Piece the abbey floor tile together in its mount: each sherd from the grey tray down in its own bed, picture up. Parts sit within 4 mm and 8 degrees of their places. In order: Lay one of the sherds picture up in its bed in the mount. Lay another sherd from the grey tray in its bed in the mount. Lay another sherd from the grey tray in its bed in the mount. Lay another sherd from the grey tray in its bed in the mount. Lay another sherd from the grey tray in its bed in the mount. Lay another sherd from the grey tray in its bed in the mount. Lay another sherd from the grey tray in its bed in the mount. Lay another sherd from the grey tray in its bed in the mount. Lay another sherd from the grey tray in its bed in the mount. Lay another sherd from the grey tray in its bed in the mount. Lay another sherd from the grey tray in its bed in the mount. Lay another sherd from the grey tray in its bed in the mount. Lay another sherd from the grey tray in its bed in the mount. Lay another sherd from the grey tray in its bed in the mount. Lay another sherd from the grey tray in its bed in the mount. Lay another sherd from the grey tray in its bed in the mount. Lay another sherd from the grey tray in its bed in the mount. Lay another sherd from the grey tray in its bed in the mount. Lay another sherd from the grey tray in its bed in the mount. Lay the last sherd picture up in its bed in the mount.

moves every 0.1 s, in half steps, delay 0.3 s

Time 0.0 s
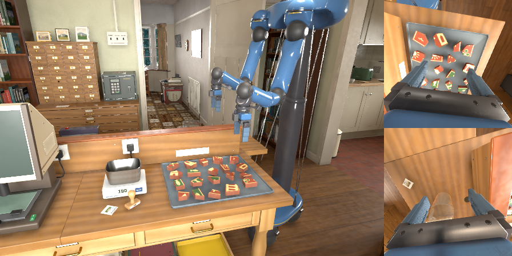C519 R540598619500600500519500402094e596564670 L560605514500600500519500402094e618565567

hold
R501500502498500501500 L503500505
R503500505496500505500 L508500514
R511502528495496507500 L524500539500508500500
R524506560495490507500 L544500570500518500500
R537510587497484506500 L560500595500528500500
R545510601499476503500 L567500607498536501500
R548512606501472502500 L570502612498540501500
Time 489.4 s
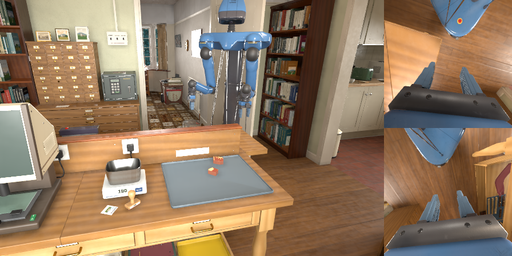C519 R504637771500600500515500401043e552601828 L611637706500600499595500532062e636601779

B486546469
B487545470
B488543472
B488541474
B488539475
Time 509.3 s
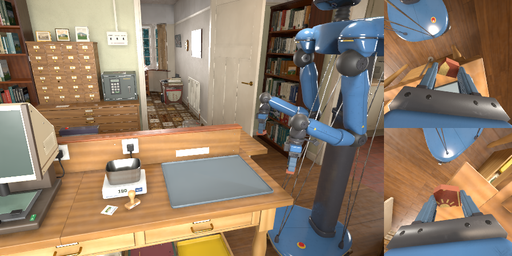C519 R620637620500600500452500412057e695601606 L621637495498600500466499406048e697602507

hold
hold
B500499501
B497495504
R500500500 B493489509
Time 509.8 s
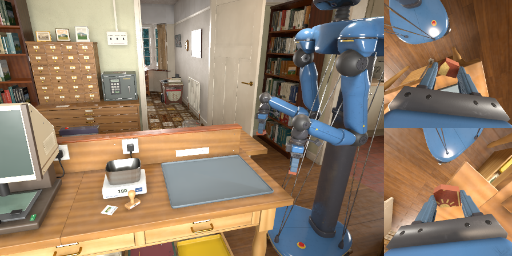C519 R620637620500600500452500412057e695601606 L622638495499600500466500406048e698601508

B489482515
B486475519
B483470523
B481466527
B479462530
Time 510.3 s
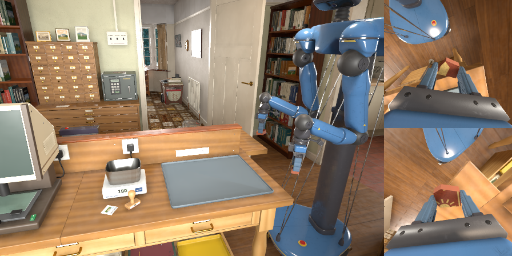C519 R621637622500600501455501411057e697601611 L627638498499600500470500405048e702601513

B478460532
B477459533
B477459533
B478459532
B479462531
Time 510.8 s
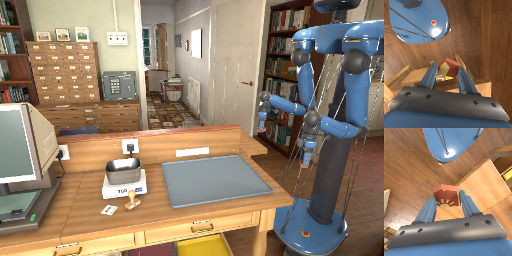C519 R625637636500600500465500406057e701601631 L645638513499600500480500402048e717601535

B481466528
B483470525
B486474520
B488480516
B492487511
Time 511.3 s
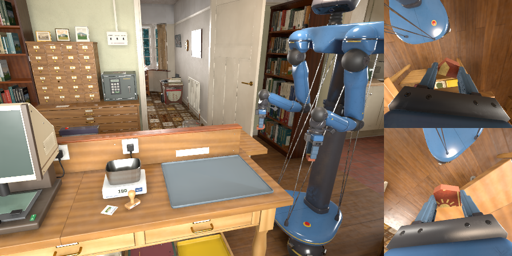C519 R627637649500600500476500403057e703601654 L661638530499600499492499400048e730601560

B496494506
B499498502
L500500496502500499500 B499497501
B499492503
L499498503 B498487505
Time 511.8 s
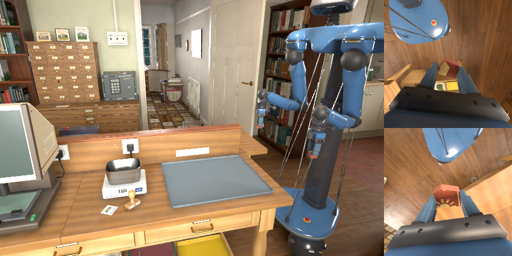C519 R627637655500600500481500402057e703601665 L667637537499600499496499400048e735601572

B497483507
B496479508
B496475510
B495472511
B495470513
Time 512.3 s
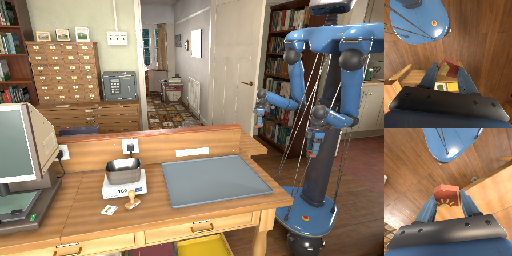C519 R625637659500600500483500402057e701601669 L667638541500600500498500400048e735601577

B495466514
B494463515
B493460516
B493457518
B493454519
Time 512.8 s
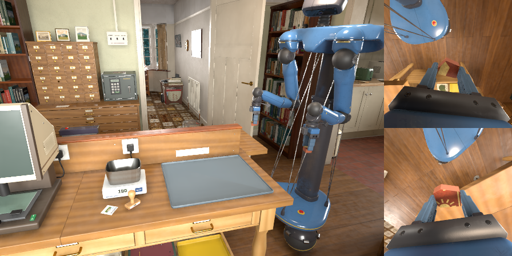C519 R620637673500600500488500401057e695601689 L668638558500600500503500400048e733601599

B493452520
B492451520
B492449521
B492448522
B492446523
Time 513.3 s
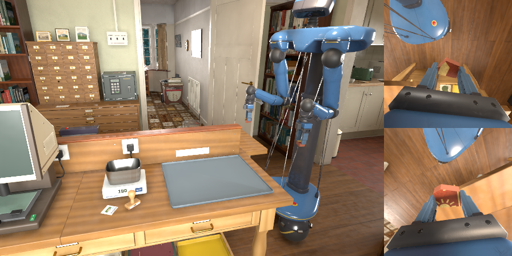C519 R611637692500600500495500400057e685601713 L668638580500600500511500401048e730601626

B491445522
B491445522
B492445523
B492444523
B492444523
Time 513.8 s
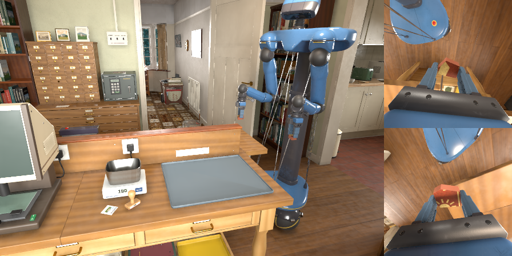C519 R600637712500600500504500400057e671601740 L665638607500600500519500402048e723601657

B491446523
B492447522
B492448521
B492449521
B492451521
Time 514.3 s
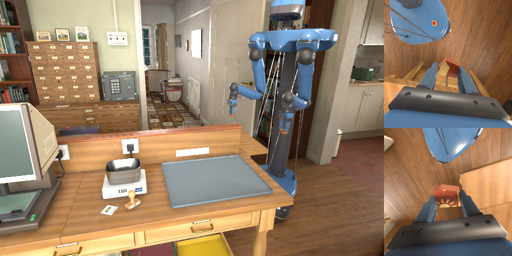C519 R586637732500600500512500401057e655601766 L660638633500600500528500404048e714601688

B493453519
B493456518
B493458517
B493461516
B494464515
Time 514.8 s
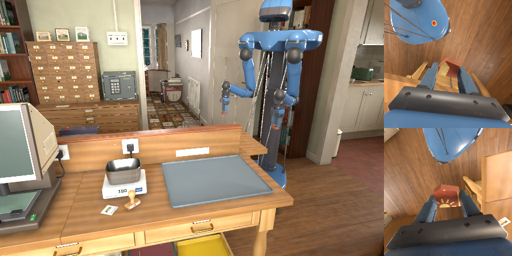C519 R572637749500600500520500402057e638601787 L654638655500600500535500406048e703601714

B495467514
B495470512
B496474511
B496478509
B497482508
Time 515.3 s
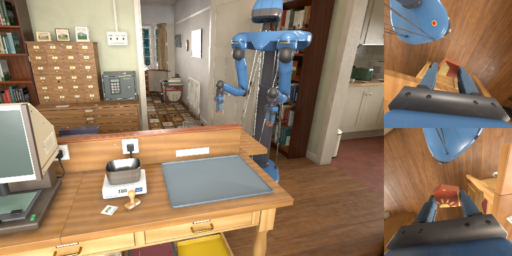C519 R562637760500600500525500403057e627601800 L649638670500600500540500408048e696601730

B497485506
B498489505
B499493503
hold
B501496502
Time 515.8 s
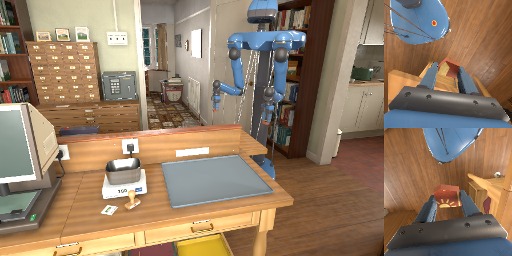C519 R556637766500600500528500404057e619601809 L646638679500600500543500410048e690601741

B504490505
B507481509
B510472512
B512464516
B515458519
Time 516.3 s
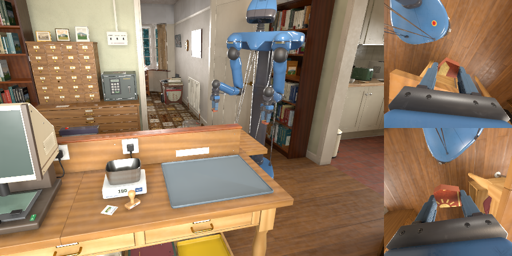C519 R554637766499600501529501404057e616601811 L644638680499600500544500410048e688601744

B518453522
B520448524
B521444526
B523440528
B524438530
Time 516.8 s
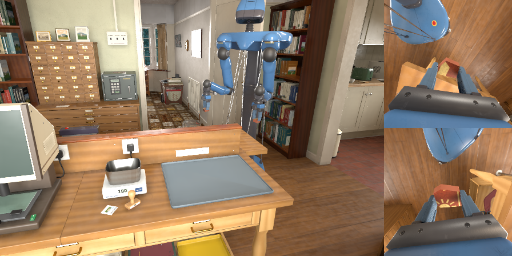C519 R532637769500600500536500407057e594601817 L628638690500600500550500413048e670601755

B525436531
B524435530
B524436530
B524438529
B523440528
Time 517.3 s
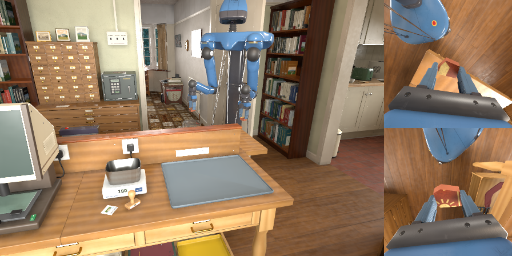C519 R499637769500600500546500411057e556601824 L604638702500600500559500420048e638601771

B521443527
B519449525
B518454522
B515460518
B512466515
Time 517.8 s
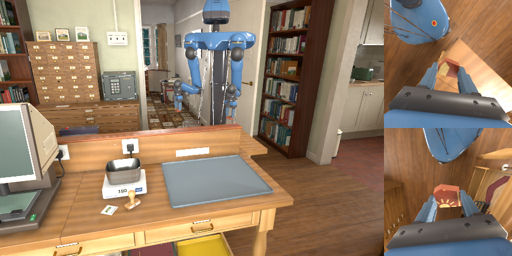C519 R464637766500600500556500417057e511601827 L576637711500600500568500427048e599601785

B509474512
B507481509
B504489505
B502495503
B505494505
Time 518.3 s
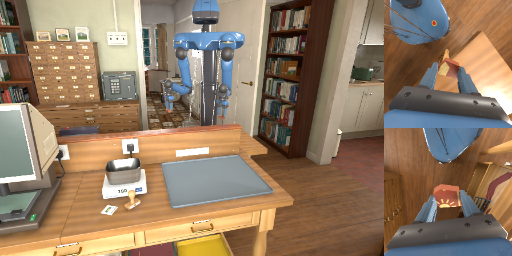C519 R448637763500600500561500421057e491601826 L562637714500600500572500431048e581601789

B511486512
B519476519
B526468525
B531461530
B535456534
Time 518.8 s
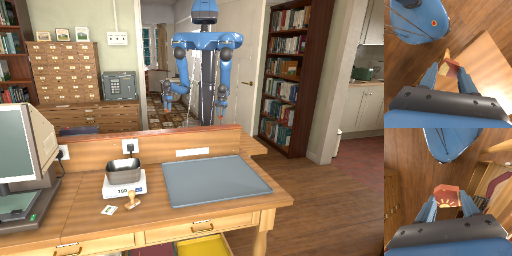C519 R445637759499600500563501422057e486601825 L561638714499600500574500433048e577601789

B539452538
B541451540
B541451541
B541451540
B540452539
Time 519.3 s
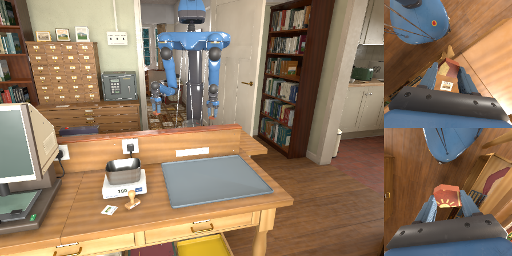C519 R421637739500600500572500431057e457601810 L542638709500600500582500443048e552601786

B537455536
B532460532
B527467528
B521474522
B515481515
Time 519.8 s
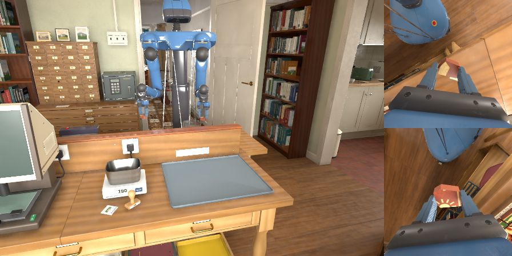C519 R399637712500600500582500442057e423601788 L523638700500600500590500456048e521601778

B508489508
hold
hold
hold
hold
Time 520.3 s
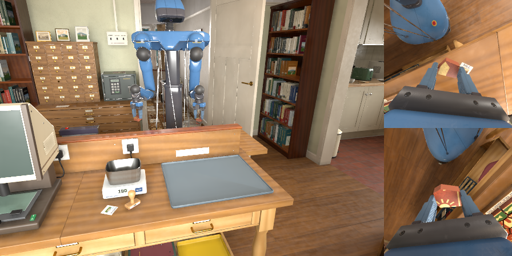C519 R391638700500600500585500447057e408601775 L515638695500600500592500461048e506601772

hold
hold
R504500491 B500500500
R517498481498498501500
R539498455496492500500
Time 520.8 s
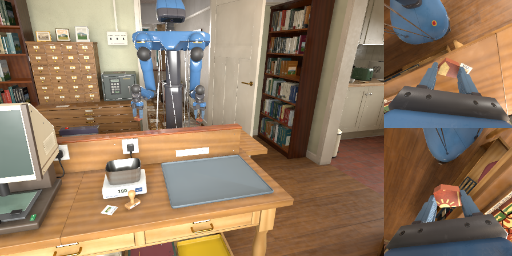C519 R392637700500600500585500447057e409601775 L516638696500600500592500461048e507601772

R558500428494482501500
R569502411495474503500
R578502401494468501500
R581502399494464501500
R581500399494462501500
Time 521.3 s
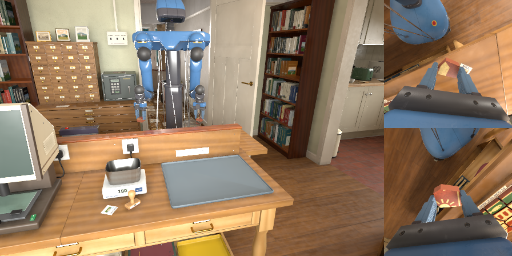C519 R401637689498600497590500456057e403604768 L516638696500600500592500461048e507601772

R581500399493462499500
R583500399491462500500
R583500399491462500500
R580500398490464499500
R580502400492466498500
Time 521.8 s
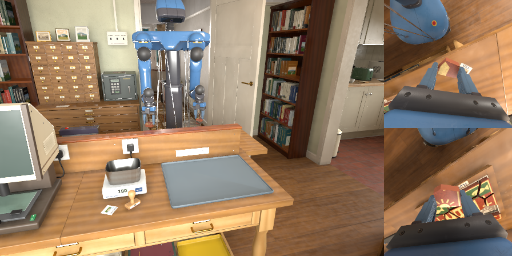C519 R423638661499600491599500488057e404606742 L516638696500600500592500461048e507601772

R578506406492468498500
R568512416495478498500
R552518434497488499500
R532518459497494499500
R513516482
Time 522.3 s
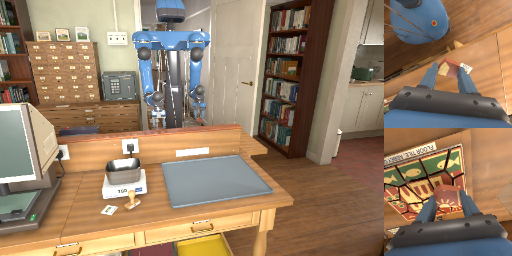C519 R445640634503599484598500519057e414600718 L516638696500600500592500461048e507601772

R502510495
hold
hold
R500500500
hold
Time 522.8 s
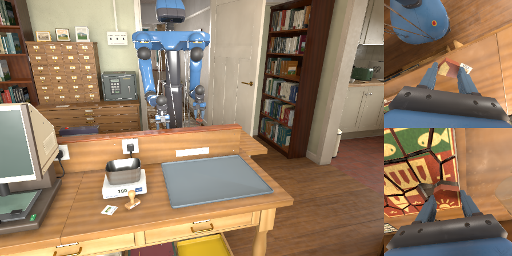C519 R451644627504599483597500523057e418596710 L516638696500600500592500461048e507601772

hold
hold
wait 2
R501506502
R504514503
R502520503
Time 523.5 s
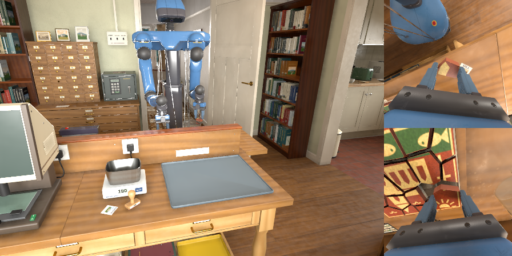C519 R451644627504599483597500523057e418596710 L516638696500600500592500461048e507601772

R501520502
R500518500
R500516500
R500512500
R500508500
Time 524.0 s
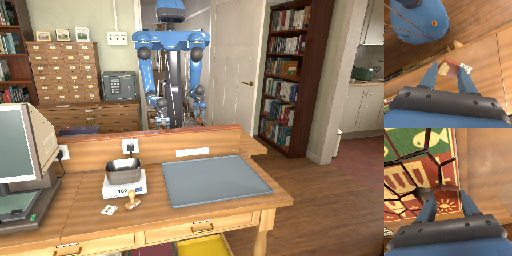C519 R451650627504599483597500523057e418596710 L516638696500600500592500461048e507601772

hold
hold
R500502500500500500510
R500502500500500500508
hold
hold
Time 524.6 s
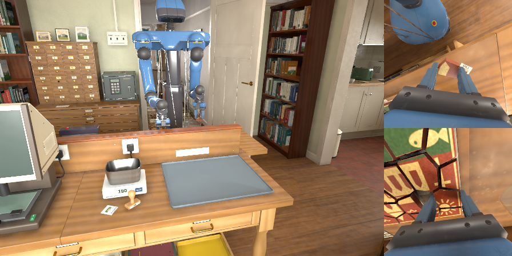C519 R451651627504599483597500523057e418596710 L516638696500600500592500461048e507601772

R500494500 L496498497498500501500
R500484500 L492496493496500500500
R496466505 L472494479493502499500
R489446513500502500500 L444490458491506500500
R473444534502506499500 L423484440489514501500
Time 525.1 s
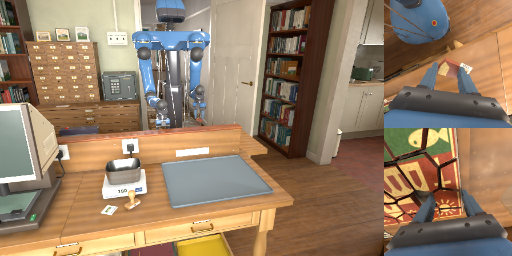C519 R451651627504599483597500523065e418596710 L516638696500600499592500461048e507601772

R447460564504514500500 L411482431490520503500
R428480588507520501500 L407480428490524503500
R422492599508524502500 L406476426489526504500
R420498600508526502500 L406476426491526505500
R420500600507526501500 L408476426493526504500
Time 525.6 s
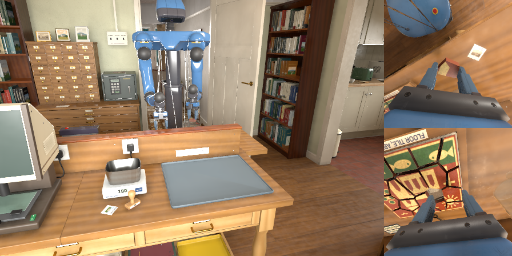C519 R443639637503599485599500516065e412601721 L497634681498600490587497451048e514605758

R422500599509526500500 L410476425495526503500
R422500599510528501500 L411476424497526499500
R421500601509528500500 L412480421499526498500
R421500601506526499500 L414484420499526498500
R420500600506526499500 L417490421503526496500
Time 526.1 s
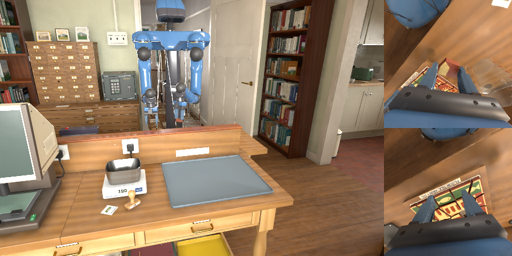C519 R424638661500600490600499495065e405605740 L474629663493599485574495433048e508606738

R422498599507526501500 L418500420508526493500
R431498589507520501500 L427514422511526491500
R444500572504512500500 L437530428515522489500
R458502556504508500500 L449544437516518491500
R474502535 L464554452509512495500
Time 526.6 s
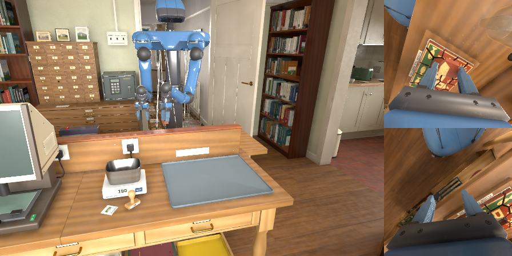C519 R403638688500600496595499470065e402604766 L451626642494599490555495417048e491598711

R488500516503500501500 L478556469502506499500
R497498506 L492546486498502501500
R499500503 L500532496
L503520501
L503508501
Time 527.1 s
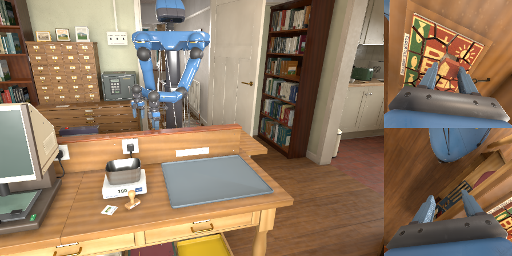C519 R393638701500600499593499464065e408601777 L437638627500600501542500409048e479585694

L500502500
L500500500
hold
hold
hold
